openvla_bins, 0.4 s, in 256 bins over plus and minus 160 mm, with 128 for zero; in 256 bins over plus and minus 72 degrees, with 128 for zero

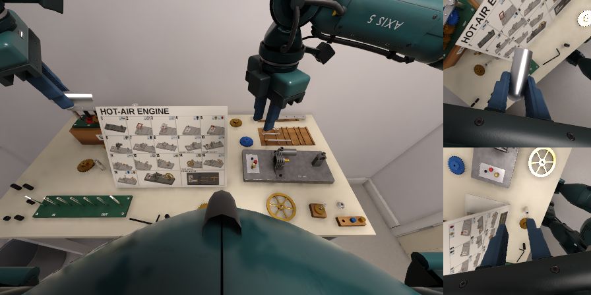R 94 -61 377, -1 65 76, 47 67 -57, 28. L -308 -99 328, 0 50 87, 49 75 -44, 22. Base. Head 0 50. Camera 593, 0 -64 -77

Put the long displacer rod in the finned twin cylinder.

128 128 128 128 128 128 64 128 128 128 128 128 128 0 166 128 128 128 128
